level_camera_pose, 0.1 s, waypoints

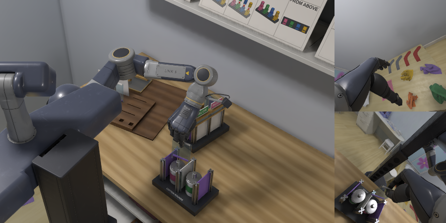R 61 1033 1012, -9 100 0, -57 -5 -82, 0, tips 15 40 124, 17 52 126, 7 45 63, -10 43 56, -22 42 51. L -763 956 1070, 0 100 0, 85 0 -53, 96, tips 15 12 123, 21 -106 124, 4 -106 125, -13 -107 122, -28 -104 102. Base. Camera 1292, 1 66 75, 100 -1 0
R515758503491600500443495418000t500500500i500500500m500500500r500500500l500500500 L309739517500600500585500447096t500500500i500500500m500500500r500500500l500500500 B500500500

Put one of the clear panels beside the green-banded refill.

R521759493491600502426494433000t503510497i501489496r500499500l501499500 L309739518500600500585500447096
